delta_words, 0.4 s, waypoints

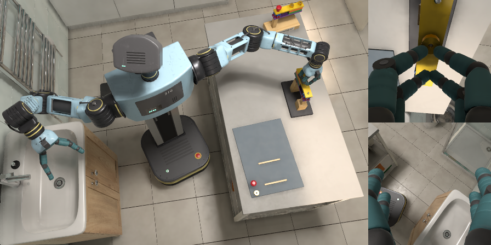R -495 1022 258, 44 73 -52, -69 -10 -72, 112, tips 19 -66 131, 19 66 131, -19 66 131, -19 -66 131. L 513 1399 747, 1 100 -9, 96 1 27, 6, tips 19 12 130, 19 -10 131, -19 -5 129, -19 6 129. Base. Camera 2379, -7 93 36, 100 7 0

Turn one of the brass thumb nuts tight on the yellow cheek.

R away 1 L right 10 down 2 away 8 tipaway 1 ccw 33 open 13t500505501i500493500m500485502r500515502 B500500500
